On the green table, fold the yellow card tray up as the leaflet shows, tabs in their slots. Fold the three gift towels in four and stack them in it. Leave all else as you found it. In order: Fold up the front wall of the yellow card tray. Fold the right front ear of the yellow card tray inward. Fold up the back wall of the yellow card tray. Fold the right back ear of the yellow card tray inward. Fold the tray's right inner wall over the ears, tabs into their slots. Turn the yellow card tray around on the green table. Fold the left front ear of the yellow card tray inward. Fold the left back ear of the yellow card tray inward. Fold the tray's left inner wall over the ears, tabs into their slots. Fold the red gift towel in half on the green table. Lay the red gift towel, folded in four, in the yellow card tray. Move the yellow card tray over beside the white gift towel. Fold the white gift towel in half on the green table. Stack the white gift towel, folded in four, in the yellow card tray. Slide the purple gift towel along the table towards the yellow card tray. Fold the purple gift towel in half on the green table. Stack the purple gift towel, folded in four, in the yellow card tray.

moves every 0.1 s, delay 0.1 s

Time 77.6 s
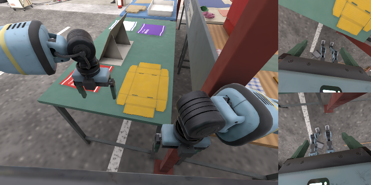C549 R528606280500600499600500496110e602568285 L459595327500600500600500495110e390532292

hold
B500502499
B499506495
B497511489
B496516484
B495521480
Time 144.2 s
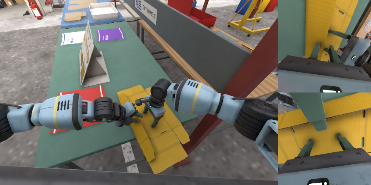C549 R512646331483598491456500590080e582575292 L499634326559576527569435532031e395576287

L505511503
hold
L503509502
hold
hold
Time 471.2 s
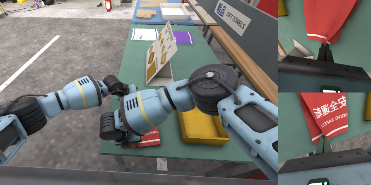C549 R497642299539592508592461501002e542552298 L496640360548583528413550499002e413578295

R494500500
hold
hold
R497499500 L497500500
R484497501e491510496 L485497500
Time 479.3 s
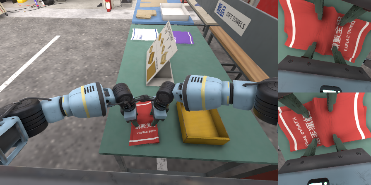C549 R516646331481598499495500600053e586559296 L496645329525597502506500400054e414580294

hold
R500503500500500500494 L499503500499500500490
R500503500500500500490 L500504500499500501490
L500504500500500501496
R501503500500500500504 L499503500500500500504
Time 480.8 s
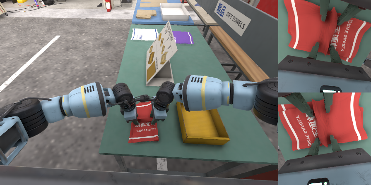C549 R516646331481598499494500600030e586559296 L496645329525597502506500400038e414580294

hold
hold
R501503501499500500493 L499504500499500501491
hold
R500503500 L499504500500500501503
hold
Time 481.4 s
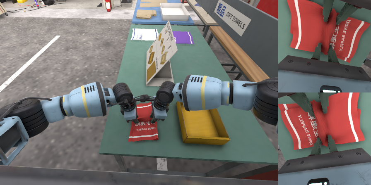C549 R516646331481598498494500600023e586559296 L496645329525597501506500400022e414580294

R501503500500500499493 L499504499499499500490
L499504499499499500490
hold
R500504500 L499504500500500501503
R500503500500501500493 L499504500500500500495
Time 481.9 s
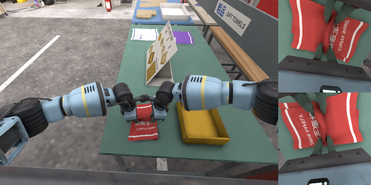C549 R516646331482598499494500600016e586559296 L496645329525597501506500400016e414580294

L499504500500500500491
L499504500499500501494
hold
R501504500500500500495
R501504500500500500495 L498504500500500500500
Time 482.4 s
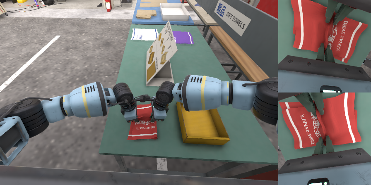C549 R516646331482598499495500600010e586559296 L496645329524597501506500400006e414580294

hold
R501503500 L499504500500500500490
hold
R501503500499500500490
hold
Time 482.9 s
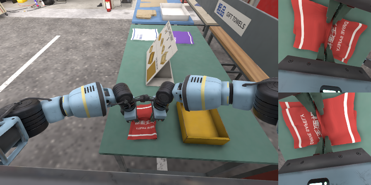C549 R516646331481598499495500600005e586559296 L496645329525597502506500400005e414580294

R501504500
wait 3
R501503500
L499505500
hold
hold
R501495499 L499497500
R501487499 L499488500
R500480501501499500500 L500481501500500501500
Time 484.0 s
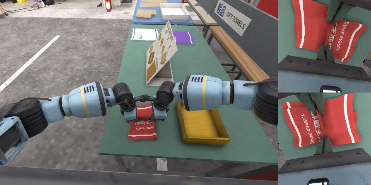C549 R516644330481598499495500600004e587559295 L496643329525597501506500400005e414580294

R500480500 L500480500
R500481499 L500482500
R500481500 L500482500
R500481500 L500482500
R500482500e502487501 L501483500499500501500
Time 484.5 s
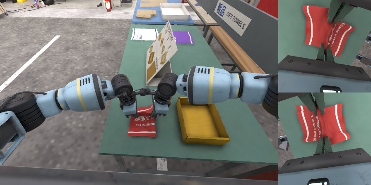C549 R516633330481598499494500600004e589553295 L496632329524597502506500400005e412575296

R500490499 L501489500
hold
R500501500 L500501500500500500500
hold
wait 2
L499502499
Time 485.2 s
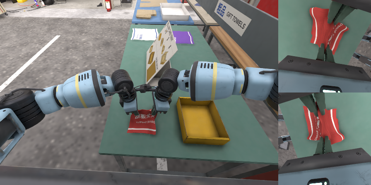C549 R516629330481598499494500600004e590550296 L496629329523597501506500400005e413573297

hold
hold
hold
hold
R500488500 L501487500501500499500
R501475500 L503473500
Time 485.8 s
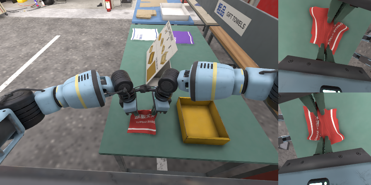C549 R516630330481598499494500600004e590550296 L496629329523597501506500400005e412573297

R502470500501501500500 L503469501501501499500
R503474499 L504473501501501499500
R504475501501501500500 L505474501502501499500
R506476501502501500500e509484496 L506474501502501499500
R510476501503501500500e511483495 L510476501503501499500
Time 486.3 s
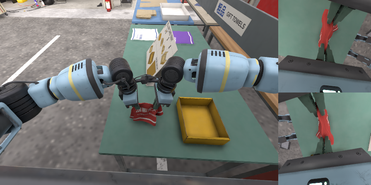C549 R517615330481598501495498600004e593543295 L498614330525597503505502400005e412567299

R513478501503501499500e513485493 L514478502503502499500e508487506
R517481502503502499500e513488493 L517481503503502498500
R519483504503502498500 L519482505503501498500
R521486503503501498500 L521485505503501498500
R523486504503501498500 L523486505504502498500
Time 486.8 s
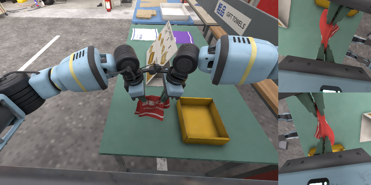C549 R525604332483598507498493600004e600535291 L506603331528596508503507400005e417561302

R524488504503502498500 L524489504504502498500
R524490504504502497500 L525489505504501498500
R525493503504502497500 L525491505504501497500
R526494504504502497500e515493488 L525493505504502497500
R526497504503502497500e514494488 L526496504504502498500
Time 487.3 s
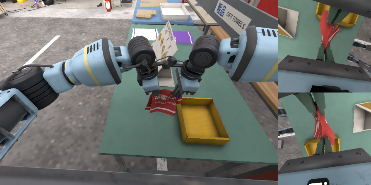C549 R538598334487598514500486599004e609531285 L519596334532594513500514401005e428558304

R526498504504501498500 L526498504504501498500
R527500503504501498500 L527500504504501498500
R527501503504502498500 L526501504504502498500
R526500503504502498500 L527499504504502498500
R526500503504501498500 L526500504504501498500
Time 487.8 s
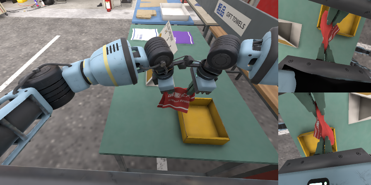C549 R552597336492597521502479598004e618531278 L533595336536591518498521402005e440558305

R526500503503501498500 L526500503504501498500
R527501503503502498500e513500486 L526500503504501498500
R527502503504502498500e512499486 L527500503504501498500
R527502502504501498500 L527501503504501498500
R526501502504501498500 L526500503504501498500
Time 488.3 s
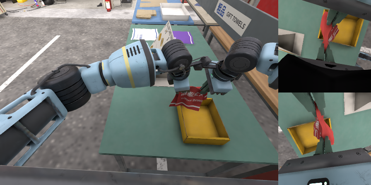C549 R567597337496596528504473596004e625531270 L548595338540589523497527404005e452557303

R526501502503501498500 L526501502504501498500
R526502502503501498500 L526502502504501498500
R525502502503501498500 L525502502504501498500
R515502501502501499500 L515501501
hold
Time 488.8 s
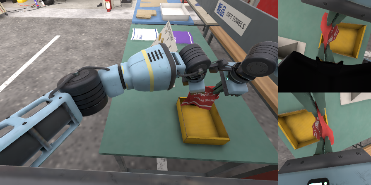C549 R581598338500594533504467594004e631534262 L562596339543586529496534406005e465556300

R500500500 L499499501
hold
hold
hold
hold
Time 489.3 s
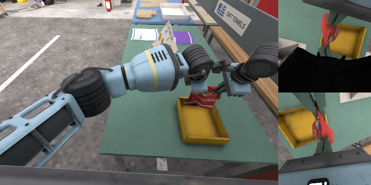C549 R583598338500594534504466594004e632534262 L564596339543585529496534406005e466556299

L500500500
hold
hold
hold
hold
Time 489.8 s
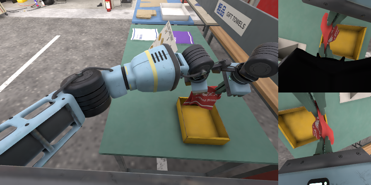C549 R583598338500594534504466594004e632534262 L564596339543585529496534406005e466556299

hold
hold
hold
hold
R502505501502500500500 L502505501502501499500
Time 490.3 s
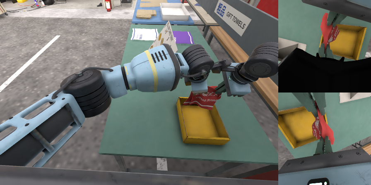C549 R583598338500594534504466594004e632534262 L564596339543585529496534406005e466556299

R505511502504500499500 L504510502503501499500
R506514503504500499500 L504513503503501499500
R504513504504501499500 L504513504504501499500
R502514504503501499500 L502514504504500499500
R501514505503500499500e499502502 L501514505503500499500
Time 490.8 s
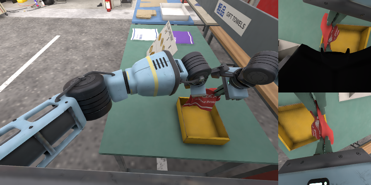C549 R585603339501592539504461592004e633536261 L565601340545583532495538408005e467559298

R500513506503500500500 L499513506503500500500
R498513507503500500500 L498513507503500500500
R497513507503500500500 L497513507503500500500
R497512507 L496512508
R497513506502500500500 L497512506502500500500
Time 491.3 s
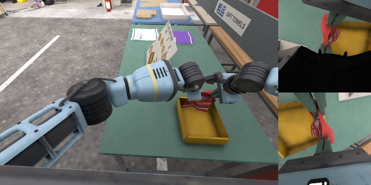C549 R584611343502590544504456590004e631539263 L565609344546581537496543410005e467563297

R497514505502500500500 L498513504502500500500
R498514503502500500500 L498514503502500500500
R499513502502500501500 L498514503502500500500
R499513500 L498514500501499501500
R499512497501499501500 L499512496501499501500
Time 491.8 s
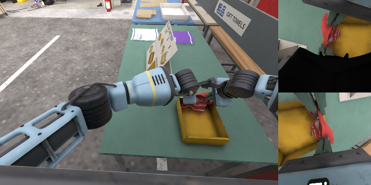C549 R583619345501589546504454589004e630543265 L564616346545580539496546411005e467567296

R500509492 L500509491e499502501
R500507487500500501500 L500507487500500501500
R500505486 L500505486499500501500
R500504486499500501500 L499505486499500501500
R500505486 L499506486499499501500
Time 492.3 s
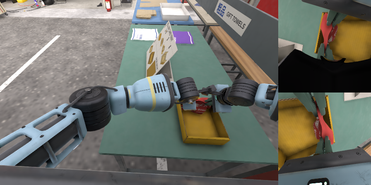C549 R583623340499588547504453588004e632545263 L564621341544581540496546411005e466568296

R500507487498499501500e503499495 L500507487499499501500
R500508487498499501500 L500507487498500501500
R500507487498500501500 L500507487497500501500
R500508487497500501500 L499509487497500501500
R500509487497500501500 L500509487498500501500
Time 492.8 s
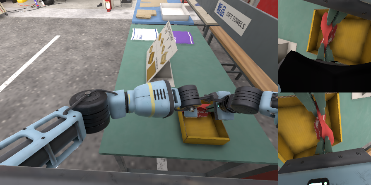C549 R583627333497590543504457590004e634545259 L563625334542583537496543410005e465571295

R500509488498500501500 L500509488498499501500
R500509488498500500500 L500509488498500501500
R500509489498499500500 L499510488498500501500
R500510489499499501500 L499510488e500512494
R500510488499500501500 L500510489499500501500e501515493
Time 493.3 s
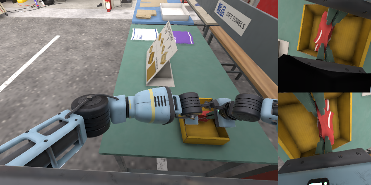C549 R583632326496592539504461592004e635547257 L563630327540585534495539408005e465574294

R500510488498500501500 L500510488499500501500e501513493
R500510489498500502500 L500510488498499501500e502511493
R500508489499500502500 L500509489498499502500e503509493
R500510488498499502500 L500511488498499503500e504510493
R500509489498499502500 L500509489e504509494
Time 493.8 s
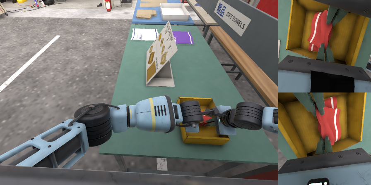C549 R583637320493593536504464593004e636549254 L563635321538587532496536407005e466581290

R500505494 L500505493499500501500e502505496
hold
hold
R500500500
hold
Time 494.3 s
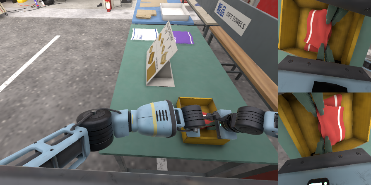C549 R583639317491593535504466594004e637549253 L563638317536588530495534406005e467583288

hold
R500500500
L500499501
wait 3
R500501500500500501524 L500500499500500500523
R500499499 L500499498500500501500
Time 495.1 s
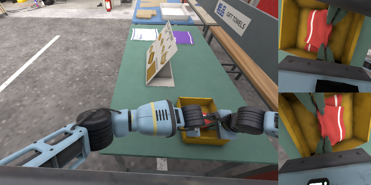C549 R583639317491593535504466594005e637549253 L563637318536588530495534406007e467583288

R501489494 L496491493e496506498
R502478489 L492480489e490510498
R503472486 L490475487e489510498
R503471485 L491473487e491508499
R503474487 L490475488e492506499
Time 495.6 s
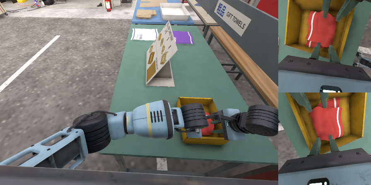C549 R584630312490593535505465594028e640547247 L560629313536588530495534406028e464586288

R502477489499500499500 L489477491500500500503e492503501
R501480492498500499500 L487480494500504501500e490498505
R500485494497500498503 L484483497500508503500
R499487496497500498500 L482483499500509504500
R498489496496500498500 L481484499500509504500
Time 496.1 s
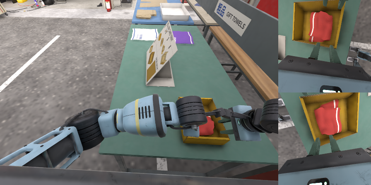C549 R584619307492594532504468595031e642543239 L552617309535589528487534407031e458587289

R497489496496501498500 L479485498499510503500
R496490496497501498504 L477484499499510503504
R496491496497500499500 L475486500500509503500
R495491497497500499500 L474487500500509503506
R495492497496501498500 L471488501499509503500
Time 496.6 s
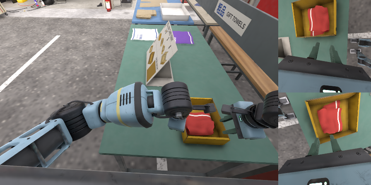C549 R582613305495596526504474597035e642542241 L540609309535591522469533411037e448583294

R493494497496501498503 L469490502499509504500
R492495498497500498500 L467492504500510504500
R492495498497500498500 L466493505500510503503
R491497498496501498500 L464495506499509503500
R490499498e494494514 L465497506499508503500
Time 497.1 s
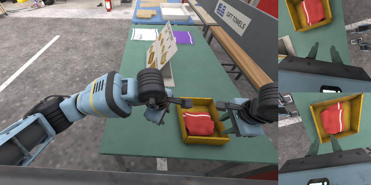C549 R578610303499598520504481598038e640540247 L522604310532593515451530418040e433580297

R494500499498500499500 L478498505500505502500
R498499500499500500503
R501500500
hold
L500501500
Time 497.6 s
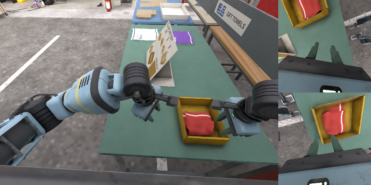C549 R576609303500599517504483598041e638538251 L514603312531594513445529421040e425579297

hold
hold
hold
R498507498498500500497 L490497502499506503503
R495513496495500500496 L480494503499512505505
R494516496494500500500 L476493505499515506500
